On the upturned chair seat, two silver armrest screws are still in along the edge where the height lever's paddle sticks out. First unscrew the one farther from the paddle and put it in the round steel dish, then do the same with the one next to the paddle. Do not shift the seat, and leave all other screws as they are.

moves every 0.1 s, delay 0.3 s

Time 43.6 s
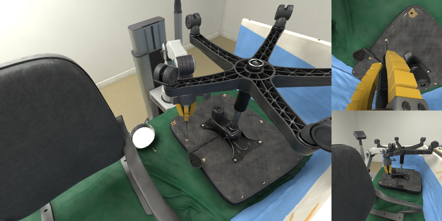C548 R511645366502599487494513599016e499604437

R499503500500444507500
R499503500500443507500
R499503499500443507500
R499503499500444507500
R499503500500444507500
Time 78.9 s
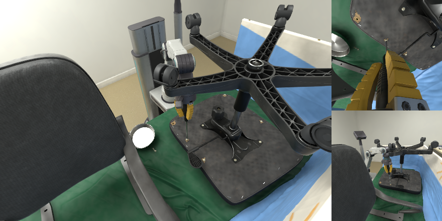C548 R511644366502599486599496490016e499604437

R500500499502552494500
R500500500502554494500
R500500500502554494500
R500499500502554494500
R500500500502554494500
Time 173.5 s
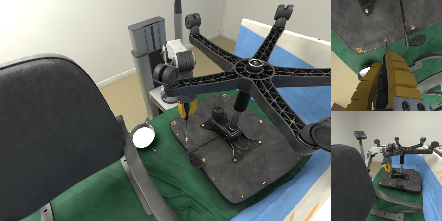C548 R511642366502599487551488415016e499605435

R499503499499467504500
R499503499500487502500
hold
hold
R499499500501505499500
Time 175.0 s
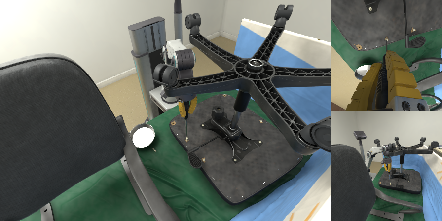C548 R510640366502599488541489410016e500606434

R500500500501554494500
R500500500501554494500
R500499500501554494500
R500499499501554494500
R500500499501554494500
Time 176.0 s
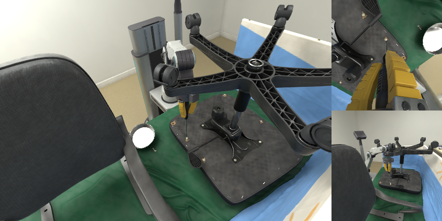C548 R510640366502599489400502505016e500606433

R500500500500554493500
R500499500501554493500
R500500500501554493500
R499500500501554493500
R499499500501550493500
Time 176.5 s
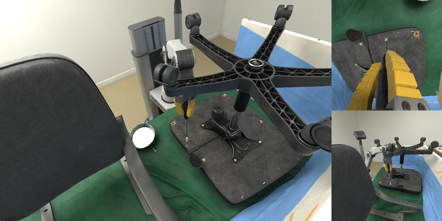C548 R511640366502599488452512587016e500605434

R500499500500531496500
R500500500500511498500
R500500500500502500500
hold
hold
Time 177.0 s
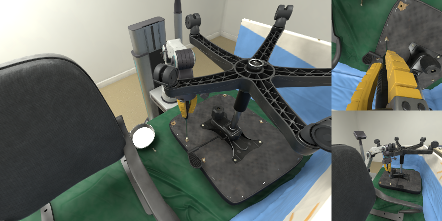C548 R511640366502599487537512592016e499605435

R500501499
R500503499
R500505499
R500506499500497500500
R500504499500477503500
R500502500499456506500
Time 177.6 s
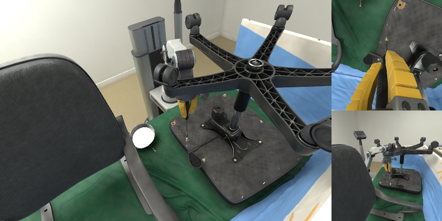C548 R511641366502599487539511591016e499605435

R500502500499447507500
R500502500500445507500
R500502499500444508500
R499502500500443507500
R499503500500443507500
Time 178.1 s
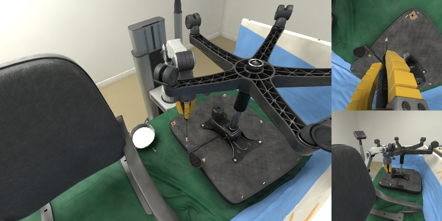C548 R511642366502599486487514598016e499604436

R499503500501444507500
R499503500501444507500
R499503500501444507500
R499503500501443507500
R499503501501443507500
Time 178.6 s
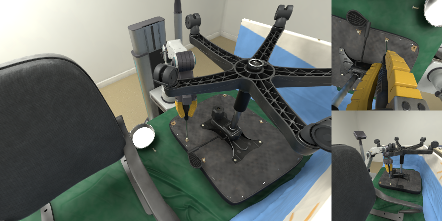C548 R511642366502599487408507538016e499605435

R499503501500444507500
R499503501500444507500
R499503500500444507500
R499503500500443507500
R499503500500443507500
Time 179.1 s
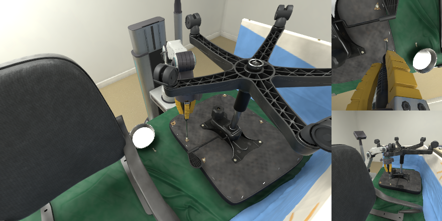C548 R511642366502599488420494440016e500605435

R499503500500444507500
R499503500500444507500
R499503500499444507500
R499503500499444507500
R499503500499443507500
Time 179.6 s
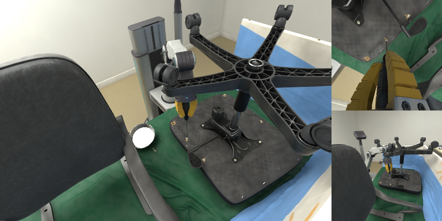C548 R511641366502599487512487402016e499605435

R499503499499443507500
R499503499499448507500
R500504499499467504500
R500504499500487502500
hold
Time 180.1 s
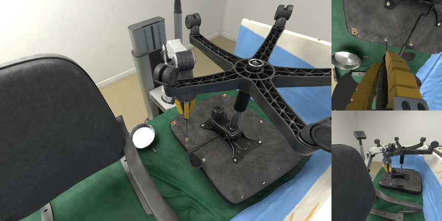C548 R511641366502599487592493461016e499605435

hold
R499499500501505499500
R499495500501513498500
R499494500501530496500
R500497500502545494500
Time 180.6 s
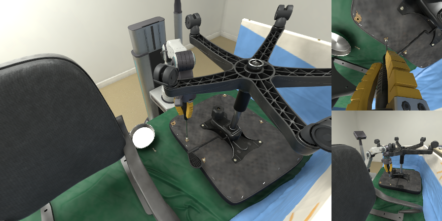C548 R511641366502599487599496489016e499605436

R500499500502552494500
R500500500502553494500
R500500500502554494500
R500500500502554494500
R500500500502554494500
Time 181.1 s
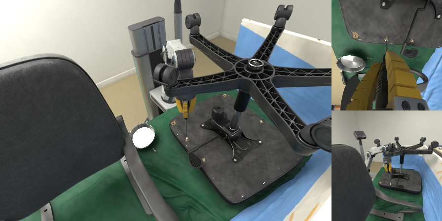C548 R510640366502599488574490433016e499605434

R500500500502554494500
R500500500502554494500
R500500500501554494500
R500500500501554494500
R500499500501554494500
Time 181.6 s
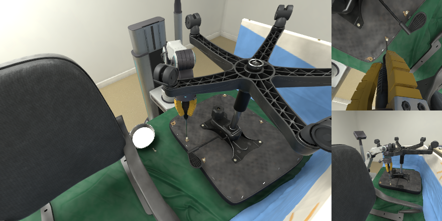C548 R510640366502599489481490402016e500606433

R501500500501554494500
R501500500501554494500
R500500500501554494500
R500499500501554494500
R500499500501554494500
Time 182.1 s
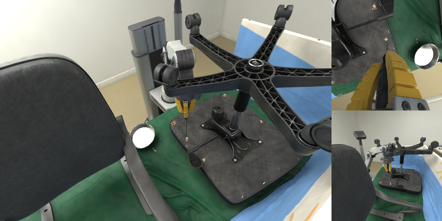C548 R510640366502599489406498465016e500606433

R500500500501554494500
R500500499500554493500
R500500499500554493500
R500500500501554493500
R500500500501554493500
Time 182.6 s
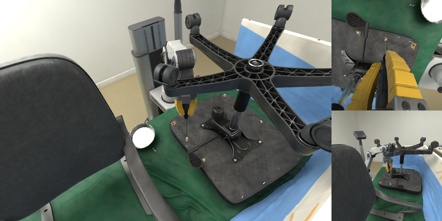C548 R511640367502599489421508561016e500606433

R500499500501554493500
R499499500501550493500
R499500500500532496500
hold
R500499500500502500500
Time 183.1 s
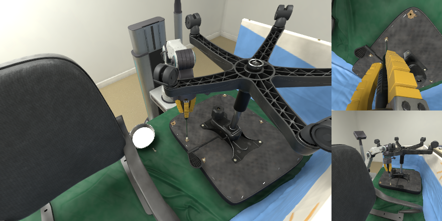C548 R511640366502599487511513599016e500605435

hold
hold
R500502500
R500504499
R500505499
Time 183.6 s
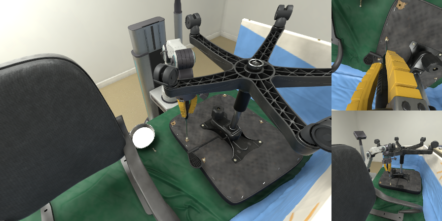C548 R510640366502599487539511591016e499605435

R500505499500496501500
R500503500500477503500
R500503500499457506500
R500503500499447507500
R500503499500444508500
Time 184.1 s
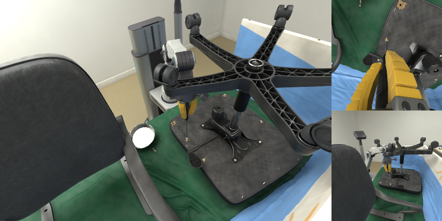C548 R511642366502599487537512592016e499604436

R500503499500444508500
R500503500500444508500
R500503500500443507500
R500503500501443507500
R500503500501444507500
